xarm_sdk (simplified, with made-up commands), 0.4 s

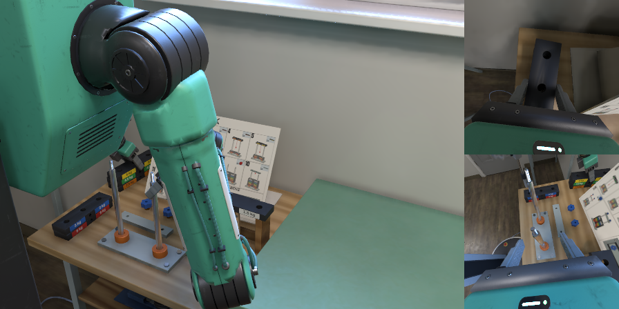R 405 30 239, 2 65 -76, 100 -1 1, 76. L 707 381 58, 49 -7 -87, -14 -99 0, 56. Base. Camera -443 -647 920, 77 42 -48, 48 -88 -1
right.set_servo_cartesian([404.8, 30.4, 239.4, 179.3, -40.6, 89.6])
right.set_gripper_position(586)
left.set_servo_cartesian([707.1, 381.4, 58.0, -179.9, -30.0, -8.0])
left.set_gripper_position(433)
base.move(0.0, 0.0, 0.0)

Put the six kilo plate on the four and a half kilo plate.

right.set_servo_cartesian([404.4, 30.3, 239.5, 179.3, -40.6, 89.6])
left.set_servo_cartesian([706.0, 382.6, 56.5, -180.0, -30.0, -7.9])
left.set_gripper_position(572)
